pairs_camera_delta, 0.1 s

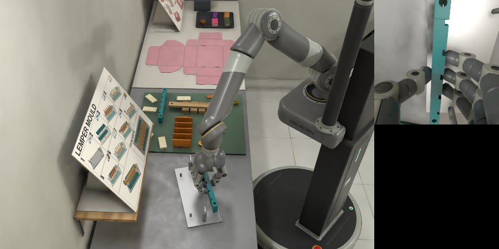R 82 221 1536, 0 75 66, -98 13 -15, 12, tips 0 -17 175, 30 18 178, 0 18 178, -30 18 177. Base. Camera 1269, -2 -74 -68

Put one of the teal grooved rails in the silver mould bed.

position x=+1 y=+4 z=+5 grip=-12 thumb thumb_x=+0 thumb_y=+17 thumb_z=-7 index index_x=+0 index_y=-10 index_z=-3 middle middle_x=+0 middle_y=-9 middle_z=-3 ring ring_x=+0 ring_y=-9 ring_z=-3 | base forward=+0 left=+0 turn_left=+0.0
